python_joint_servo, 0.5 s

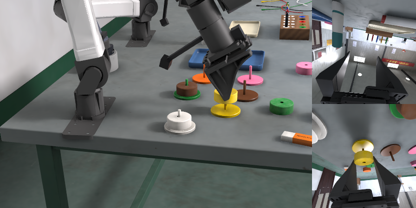R joints 9 -9 132 29 96 8, 355 -268 49, 49 -4 -87, 2 100 -3, 49. L joints -37 -85 170 23 46 -14, 268 316 108, 96 -15 -22, 16 99 2, 75. Camera 378 -1216 443, -17 90 -41, 99 16 -5
right.servo_j([0.150, -0.155, 2.298, 0.500, 1.681, 0.138])
right.gripper.move(0.049)
left.servo_j([-0.641, -1.478, 2.960, 0.402, 0.796, -0.241])
left.gripper.move(0.075)

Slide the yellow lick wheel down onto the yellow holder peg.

right.servo_j([0.147, -0.119, 2.367, 0.388, 1.677, 0.138])
right.gripper.move(0.044)
